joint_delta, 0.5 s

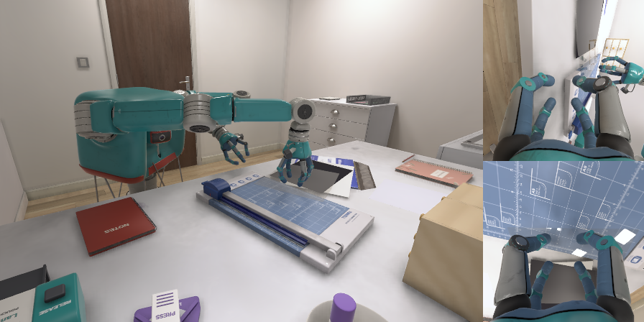R joints 106 15 -103 14 -59 90 79, 661 -148 65, 0 1 -100, -48 88 0, 54, tips 0 -33 123, 34 0 123, 0 34 123, -33 0 123. L joints 89 50 -89 139 -163 72 140, 444 46 49, 72 -45 -53, 69 41 59, 40, tips 0 27 123, 26 0 123, 0 -26 123, -27 0 123. Torso joints 253. Camera 656 -878 376, -21 92 -34, 97 23 1

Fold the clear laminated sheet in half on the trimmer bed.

R479508498535495466515461t500512500i488500500m500487500r512500500 Lt500500500i500500500m500500500r500500500
